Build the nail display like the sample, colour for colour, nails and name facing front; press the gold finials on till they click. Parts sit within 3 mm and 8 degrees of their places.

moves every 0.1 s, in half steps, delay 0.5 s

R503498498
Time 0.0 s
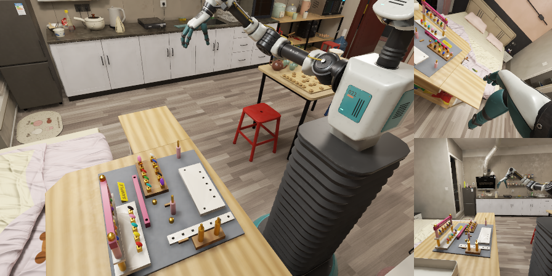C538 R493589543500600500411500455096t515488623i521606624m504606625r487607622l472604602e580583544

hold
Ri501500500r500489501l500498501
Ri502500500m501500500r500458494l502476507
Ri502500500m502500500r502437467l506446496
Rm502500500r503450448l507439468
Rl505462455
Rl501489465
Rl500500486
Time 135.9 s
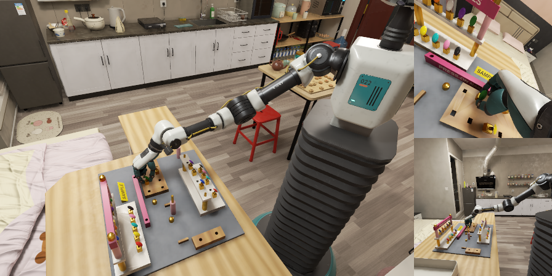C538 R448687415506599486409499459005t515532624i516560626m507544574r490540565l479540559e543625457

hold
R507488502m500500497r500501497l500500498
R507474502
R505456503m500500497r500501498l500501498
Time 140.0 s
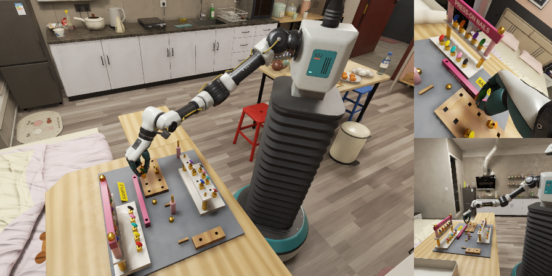C538 R445675414510599489428500431004t516533624i517559626m507545563r490543556l478542551e517625492

B468467533
B468468532
B469469532
B470470531
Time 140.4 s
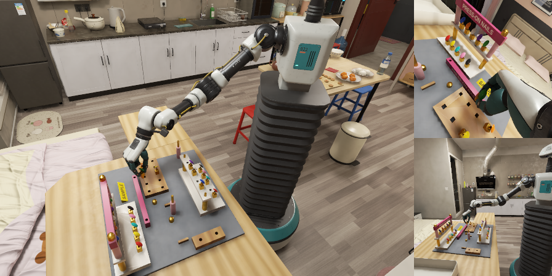C538 R444675414511599490434500425004t516533624i517559626m507545563r490543556l478542551e508625498

B471471530
B472472528
B473473527
B475475525
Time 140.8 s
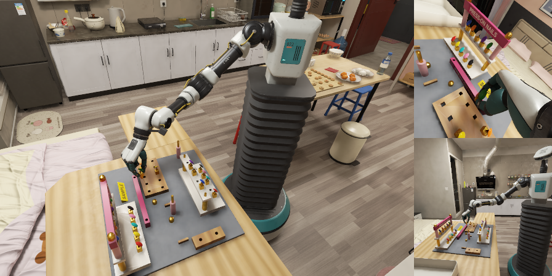C538 R443675414512599491442499419004t516533624i517559626m507545563r490543556l478542551e498625504

B476476524
B478478522
B480480520
B482482518
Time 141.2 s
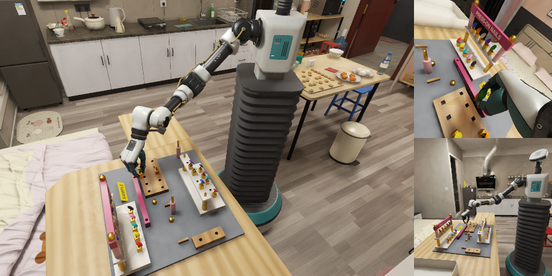C538 R443675413513599492450499414004t516533624i517559626m507545563r490543556l478542551e490625507

B484484516
B486487515
B488489512
B490490510
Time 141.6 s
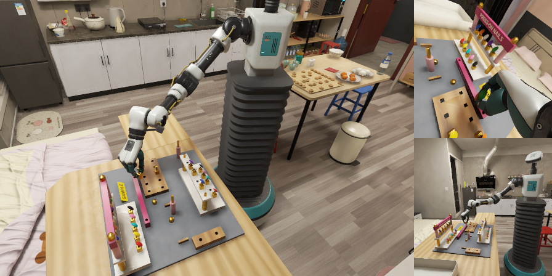C538 R442675413513599493456499410004t516533624i517559626m507545563r490543556l478542551e482625510

B492492508
B495495506
B497498503
hold
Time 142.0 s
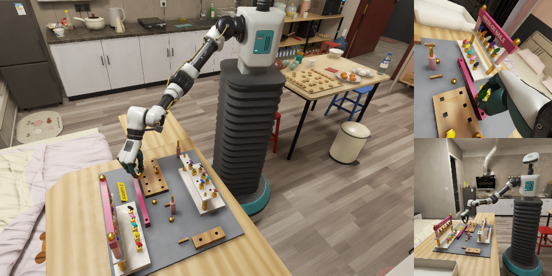C538 R442675412514599494461499408004t516533624i517559626m507545563r490543556l478542551e477625512

hold
hold
hold
R515482509500506500500
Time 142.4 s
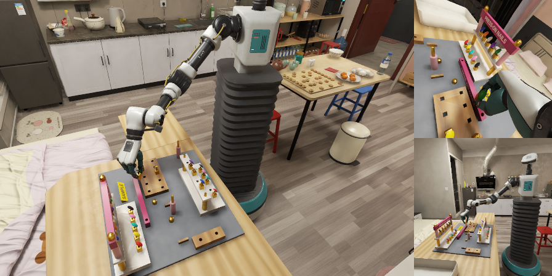C538 R442675412514599494463500407004t516533624i517559626m507545563r490543556l478542551e475625512

R532464515500514500500
R558444525500526500500
R578430530500536500500
R604432537500546500500
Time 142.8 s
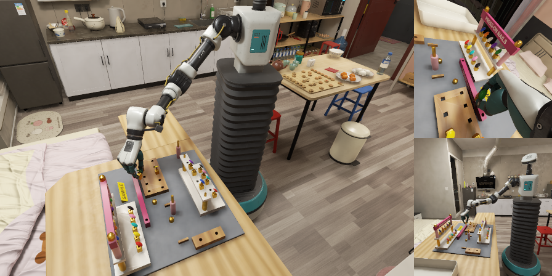C538 R442675412514599494464499407004t516533624i517559626m507545563r490543556l478542551e475625512

R623450545500554500500
R634470549500560500500
R633486548500560500500
R616494540502552499500
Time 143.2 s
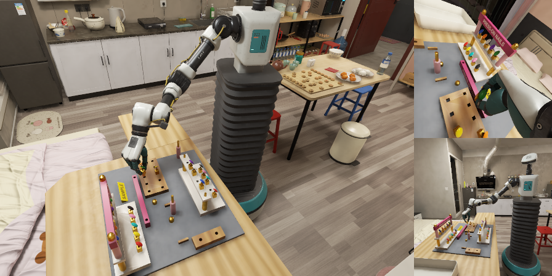C538 R446671413514599493458500409004t516533624i517559626m507545563r490543556l478542551e473628518

R592498532502540499500t503512497
R557504521502526499500
R529512510
R509514505503504500500
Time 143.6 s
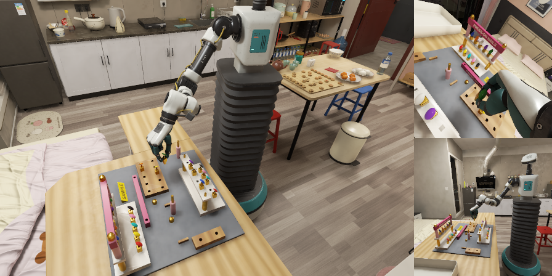C538 R469660422510599488427499431004t516533624i517559626m507545563r490543556l478542551e484638522

hold
hold
Rt500512496
hold
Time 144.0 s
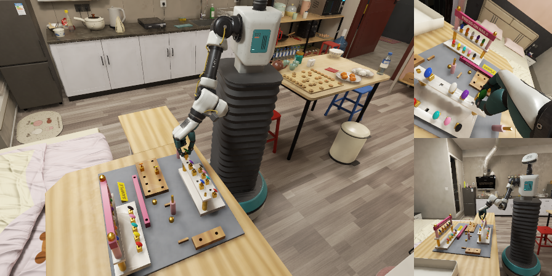C538 R487659427506599485411499454004t517533624i517559626m507545563r490543556l478542551e507646520

hold
R501498502
R500498500
R500498500
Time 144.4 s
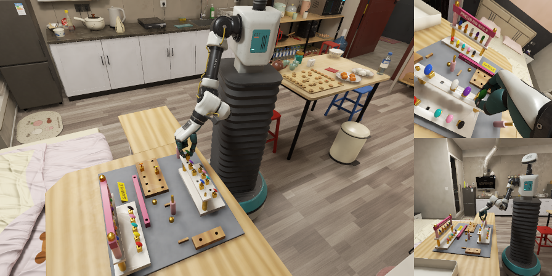C538 R489662428506599486410499457004t518533624i517559626m507545563r490543556l478542551e509646520

hold
hold
hold
R502500503497496502500
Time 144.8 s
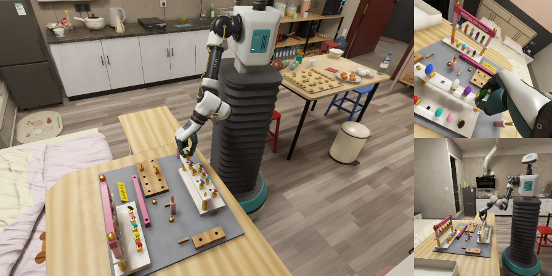C538 R489662428506599486410499457004t518533624i517559626m507545563r490543556l478542551e509646520

R502502503497492505500
R501504504496490508500
R501502504495490507500
R501502504497494505500
R502500503
